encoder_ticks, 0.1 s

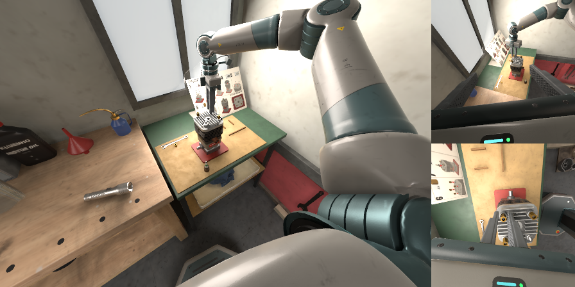R joints 115 34 -121 85 -67 77 135, 682 -259 252, 0 0 -100, -100 6 0, 21. L joints 100 53 -32 113 -69 89 18, 488 203 650, 47 -71 -52, -84 -55 -1, 128. Torso joints 719. Base. Head -24 47. Camera 128 -32 644, 62 -28 -73, -41 -91 0
3362,2438,667,3011,1283,2920,3588,21,3180,2650,1686,3339,1262,3056,2256,128,719,0,0,2048,1770,2581

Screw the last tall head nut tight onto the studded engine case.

3371,2435,673,3004,1291,2935,3579,27,3180,2650,1686,3340,1263,3056,2256,128,719,0,0,2048,1770,2580
